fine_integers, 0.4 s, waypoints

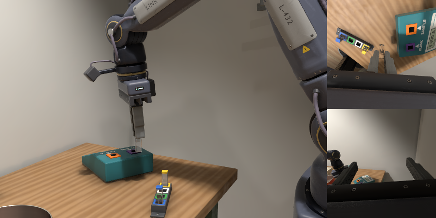R 371 -176 424, 90 43 -7, 43 -90 -5, 110. L 488 229 131, -6 -9 -99, 80 -59 0, 12. Camera -22 853 350, 57 -80 -20, -82 -58 0
37103,-17565,42409,-20424,-4054,-18803,11000,48794,22888,13055,27569,13905,-1464,1152

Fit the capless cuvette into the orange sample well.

37117,-17553,42407,-20413,-4056,-18813,11000,52490,21993,12927,30174,7542,-1624,23
